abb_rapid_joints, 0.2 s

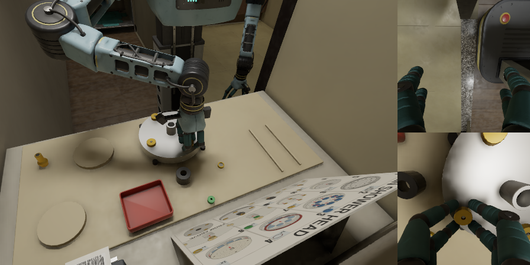R joints 68 48 -88 107 72 -81 -115, 431 -172 857, 0 0 -100, -100 8 0, 12, tips 18 -14 131, 19 14 131, -19 14 131, -19 -14 131. L joints -60 32 -14 98 5 -32 120, 0 310 578, 0 0 -100, 0 -100 0, 112, tips 19 66 131, 19 -66 131, -19 -66 131, -19 66 131. Torso joints 722. Base. Camera 818 -359 1358, -60 33 -73, 41 91 8
T_ROB_R: MoveAbsJ [68.2,47.5,-88.1,107.1,71.6,-81.1,-114.6], vmax, fine, tool0;
T_ROB_R: g_MoveTo 12.1;
T_ROB_R: Set_thumb [18.4,-14.3,130.9];
T_ROB_R: Set_index [18.6,14.0,131.0];
T_ROB_R: Set_middle [-18.6,14.1,131.2];
T_ROB_R: Set_ring [-18.6,-14.0,131.2];
T_ROB_L: MoveAbsJ [-60.5,32.5,-13.7,97.5,5.5,-32.3,120.2], vmax, fine, tool0;
T_ROB_L: g_MoveTo 111.7;
T_ROB_L: Set_thumb [18.6,66.1,131.0];
T_ROB_L: Set_index [18.6,-66.1,131.0];
T_ROB_L: Set_middle [-18.6,-66.1,131.0];
T_ROB_L: Set_ring [-18.6,66.1,131.0];
Set_torso [721.6];
Set_base [0.0,0.0,0.0];

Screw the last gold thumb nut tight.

T_ROB_R: MoveAbsJ [70.2,47.7,-90.5,107.4,72.2,-79.4,-151.1], vmax, fine, tool0;
T_ROB_R: g_MoveTo 3.2;
T_ROB_R: Set_thumb [18.4,-10.3,130.9];
T_ROB_R: Set_index [18.6,9.0,131.0];
T_ROB_R: Set_middle [-18.6,9.1,131.2];
T_ROB_R: Set_ring [-18.6,-9.0,131.2];
T_ROB_L: MoveAbsJ [-60.4,32.4,-13.8,97.4,5.5,-32.3,120.2], vmax, fine, tool0;
Set_base [0.1,0.1,0.0];
